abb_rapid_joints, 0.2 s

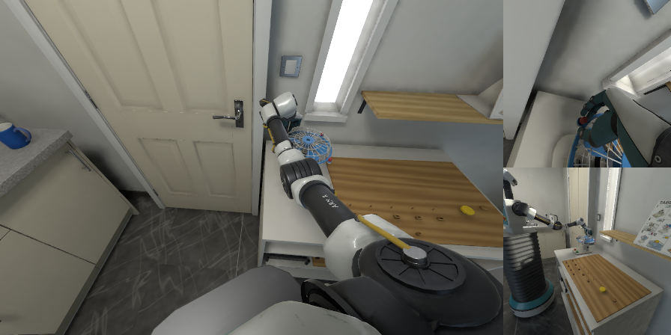R joints 54 19 45 -16 -71 44, 632 -504 180, -1 -4 -100, 57 -82 3, 21, tips 15 28 124, 24 63 126, 6 64 125, -10 41 62, -22 39 56. Torso joints 384. Base. Head -26 47. Camera 73 -39 705, 60 -30 -74, -44 -90 1
MoveAbsJ [53.6,18.7,44.7,-16.3,-70.7,44.0], vmax, fine, tool0;
g_MoveTo 20.6;
Set_thumb [14.7,27.8,124.3];
Set_index [23.9,63.3,125.5];
Set_middle [6.5,63.6,125.3];
Set_ring [-10.0,40.9,61.9];
Set_little [-21.8,39.4,56.4];
Set_torso [384.5];
Set_base [0.0,0.0,0.0];
Set_head [-26.1,47.1];

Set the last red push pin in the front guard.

MoveAbsJ [54.9,19.5,45.3,-13.8,-72.5,42.9], vmax, fine, tool0;
g_MoveTo 19.2;
Set_thumb [14.7,29.8,124.3];
Set_index [24.1,63.8,125.6];
Set_middle [5.8,63.9,125.5];
Set_ring [-10.0,40.9,63.9];
Set_little [-20.8,39.3,58.1];
Set_base [0.0,-0.1,0.0];
